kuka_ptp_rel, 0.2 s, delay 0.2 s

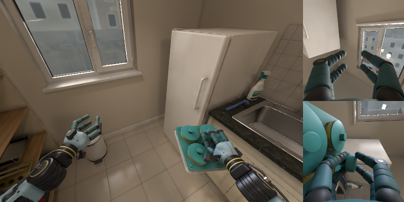R joints -29 44 3 138 -11 -27 50, 491 -258 692, 98 16 -14, 14 3 99, 11, tips 19 -16 131, 19 11 130, -19 11 129, -19 -18 131. L joints -22 54 0 136 -24 -27 -18, 517 259 744, 98 -17 -1, 17 98 0, 34, tips 19 25 131, 19 -25 131, -19 -25 131, -19 25 131. Torso joints 793. Base. Head 0 34. Camera 143 -1 1111, 82 0 -57, 0 -100 0

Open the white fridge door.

R: PTP_REL {A1 -0.11, A2 0.01, A3 0.12, A4 -0.01, A5 0.03, A6 0.10, A7 0.03}
R: GRIP(0.1)
L: PTP_REL {A1 0.06, A2 0.01, A3 -0.09, A4 0.06, A5 -0.01, A6 -0.11, A7 -0.05}
SET_base({forward 2.4, left 3.0, turn_left -0.33})
